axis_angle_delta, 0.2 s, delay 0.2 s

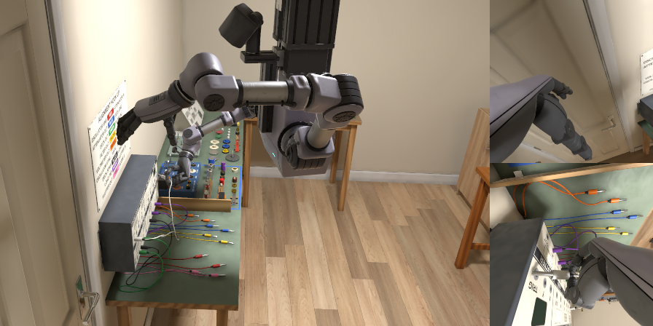R 406 -433 1035, 79 60 -7, -28 26 -92, 0, tips 15 36 107, 21 49 108, 5 45 63, -12 43 56, -28 40 50. L 503 367 1621, 13 -18 -98, -98 15 -16, 96, tips 15 12 123, 26 -105 124, 5 -106 125, -16 -106 122, -40 -102 103. Base. Camera 542 1415 2103, -23 -86 -47, -97 23 4

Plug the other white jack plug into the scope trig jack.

right position: -0.2 -2.4 0.4; rotation: 0.46 0.41 0.79 5.2; gripper: 0.0; thumb: 0.2 1.1 -0.5; index: -0.1 -1.0 -0.6; middle: 0.0 0.0 0.0; ring: 0.0 0.0 -0.1; little: 0.0 0.0 0.0
left position: 0.0 0.0 0.0
base: 0.0 0.0 0.0
